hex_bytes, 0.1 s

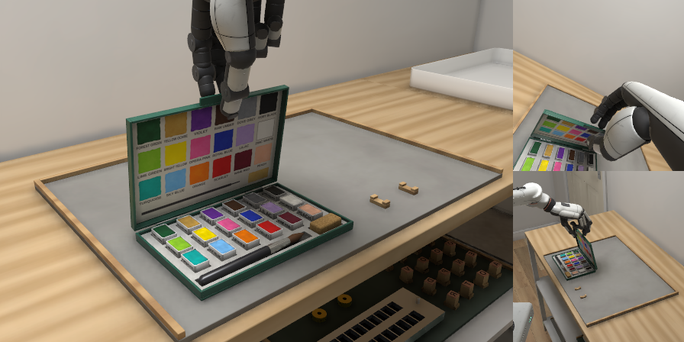R -40 157 583, -10 98 20, -38 -22 90, 25, tips 22 43 177, 33 90 178, 9 90 178, -14 57 94, -30 55 85. Base. Camera 339, 0 41 91, 100 1 0

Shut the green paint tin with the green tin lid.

7BC75C8327AA7CF8B9C617FF7E28007FE81E8017FE81E7FF800800800800800800800800800
